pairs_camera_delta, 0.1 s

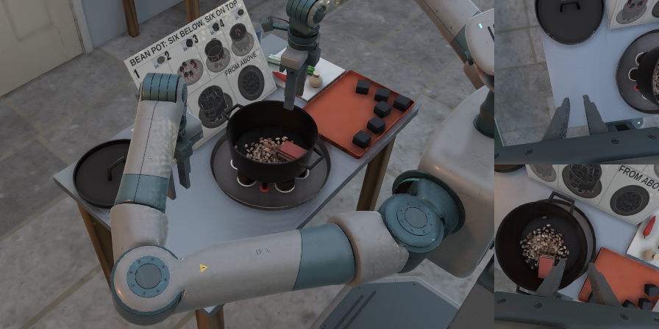R 118 -169 1328, -4 66 75, 45 -66 60, 50. L -147 48 1114, 0 67 74, 67 -55 50, 29. Base. Camera 1040, 0 -67 -74

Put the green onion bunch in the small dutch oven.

R: position x=+5 y=-51 z=+53 rotation rx=+1.0 ry=-1.2 rz=+1.1 | L: position x=+0 y=+0 z=+0 rotation rx=+0.0 ry=+0.0 rz=+0.0 | base forward=+0 left=+0 turn_left=+0.0
